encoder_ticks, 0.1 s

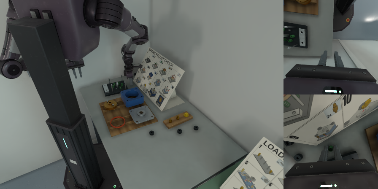R joints 57 8 -107 46 -51 -15 17, 493 -98 772, 6 -6 -100, -92 -39 -4, 19. L joints -40 8 -10 129 0 -89 57, 248 184 922, 0 0 -100, -71 71 0, 23. Torso joints 900. Base. Camera -604 -623 1590, 73 29 -61, 36 -93 -2
2695,2140,830,2572,1465,1881,2236,19,1595,2141,1934,3518,2054,1040,2700,23,900,0,0,2048

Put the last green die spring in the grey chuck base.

2695,2140,830,2572,1465,1881,2236,0,1595,2141,1934,3518,2053,1040,2700,23,900,0,0,2048
